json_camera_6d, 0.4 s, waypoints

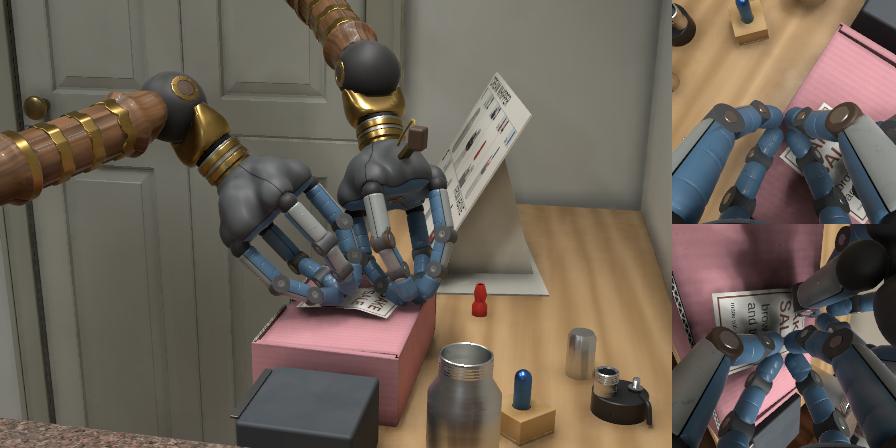R 4 69 1057, 69 73 3, 29 -23 -93, 10, tips 0 -15 179, 14 0 179, 0 15 179, -15 0 178. L 90 74 1063, 18 94 -29, -50 -17 -85, 10, tips 0 15 179, 15 0 179, 0 -14 179, -16 0 179. Base. Camera 494, 0 -95 -30
{"right": {"position": [0.004, 0.069, 1.057], "rotation": [0.665, -0.648, 0.371, 0.291, -0.232, -0.928], "gripper": 0.010, "thumb": [0.000, -0.015, 0.179], "index": [0.014, 0.000, 0.179], "middle": [0.000, 0.015, 0.179], "ring": [-0.015, 0.000, 0.178]}, "left": {"position": [0.090, 0.074, 1.063], "rotation": [0.849, -0.293, -0.441, -0.499, -0.167, -0.850], "gripper": 0.010, "thumb": [0.000, 0.015, 0.179], "index": [0.015, 0.000, 0.179], "middle": [0.000, -0.014, 0.179], "ring": [-0.016, 0.000, 0.179]}, "base": [0.000, 0.000, 0.000]}

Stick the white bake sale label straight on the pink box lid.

{"right": {"position": [0.003, 0.076, 1.053], "rotation": [0.666, -0.648, 0.370, 0.291, -0.231, -0.928], "gripper": 0.010, "thumb": [0.000, -0.015, 0.178], "index": [0.014, 0.000, 0.179], "middle": [0.000, 0.015, 0.179], "ring": [-0.015, 0.000, 0.179]}, "left": {"position": [0.090, 0.080, 1.065], "rotation": [0.850, -0.288, -0.441, -0.498, -0.163, -0.852], "gripper": 0.025, "thumb": [0.000, 0.015, 0.179], "index": [0.015, 0.000, 0.179], "middle": [-0.002, -0.029, 0.185], "ring": [-0.023, -0.003, 0.183]}, "base": [0.000, 0.000, 0.000]}
